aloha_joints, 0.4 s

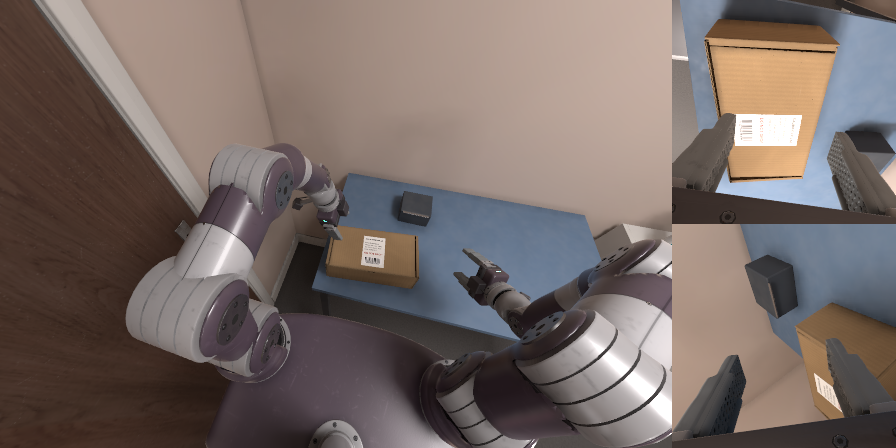R joints 42 16 64 99 -68 -60 -75, 417 -266 1005, 78 38 -50, -54 1 -84, 70. L joints -3 -2 67 75 28 32 -111, 449 111 1034, 16 -26 -95, 99 -1 16, 80. Torso joints 818. Base. Camera 12 16 1683, 55 14 -82, 24 -97 0
[-0.055, -0.030, 1.173, 1.311, 0.486, 0.563, -1.942, 0.85, 0.726, 0.279, 1.120, 1.733, -1.184, -1.049, -1.316, 0.75, 0.818, 0.000, 0.000, 0.000]

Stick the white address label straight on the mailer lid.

[0.003, -0.051, 1.177, 1.304, 0.515, 0.595, -2.016, 0.85, 0.725, 0.279, 1.121, 1.733, -1.182, -1.048, -1.316, 0.75, 0.818, 0.000, 0.000, 0.000]
